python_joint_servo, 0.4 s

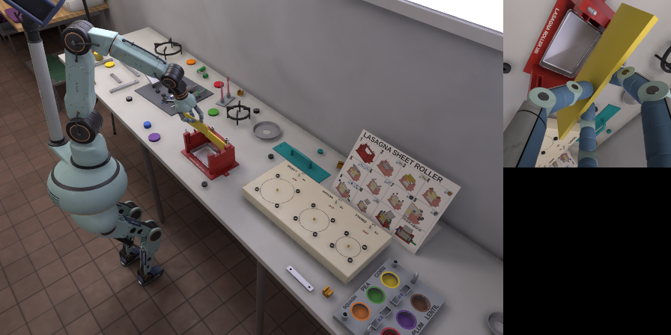R joints 47 0 115 24 51 -60, 325 -268 228, 27 1 -96, 96 0 27, 24, tips 0 -1 144, 25 15 151, -24 15 151. Torso joints 261. Base. Camera -470 -1411 1250, 51 51 -69, 70 -71 0
arm.servo_j([0.827, -0.003, 2.006, 0.411, 0.886, -1.053])
arm.gripper.move(0.024)
arm.move_thumb(0.000, -0.001, 0.144)
arm.move_index(0.025, 0.015, 0.151)
arm.move_middle(-0.024, 0.015, 0.151)
torso.move(0.261)
base.move(0.000, 0.000, 0.000)

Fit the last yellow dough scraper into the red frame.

arm.servo_j([0.889, 0.043, 2.035, 0.438, 0.804, -1.062])
arm.gripper.move(0.020)
arm.move_thumb(0.000, 0.007, 0.139)
arm.move_index(0.023, 0.008, 0.150)
arm.move_middle(-0.021, 0.008, 0.150)
